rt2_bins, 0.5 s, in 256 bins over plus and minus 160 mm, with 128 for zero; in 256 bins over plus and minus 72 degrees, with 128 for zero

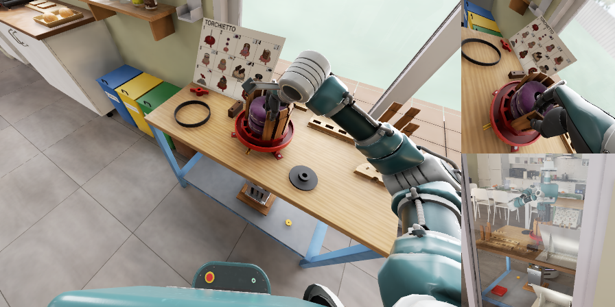R 558 -101 191, 4 -3 -100, 100 9 3, 9, tips 15 35 125, 24 59 125, 7 58 126, -10 43 56, -22 42 51. Base. Camera 126 1 574, 58 4 -81, 6 -100 0

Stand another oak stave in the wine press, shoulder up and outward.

0 142 76 158 129 128 120 188 128 122 128 128 133 128 128 134 127 128 126 133 128 127 133 128 128 128
